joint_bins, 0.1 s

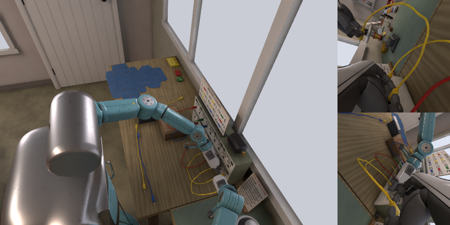R joints 72 33 -63 88 76 -58 -50, 596 -96 915, 42 -2 -91, 4 100 0, 2, tips 17 34 106, 18 57 107, 6 45 63. L joints 82 20 -97 58 114 -27 -75, 652 52 818, 43 -5 -90, -7 99 -9, 2, tips 16 -34 106, 18 -57 108, 7 -45 63. Torso joints 272. Base. Camera 235 -386 1800, 22 65 -73, 96 -29 3

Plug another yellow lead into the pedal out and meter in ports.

128 128 128 128 128 128 128 0 128 128 128 128 128 128 128 128 128 127 126 131 123 130 125 123 0 127 127 127 128 129 128 128 128 128 128 128 128 128
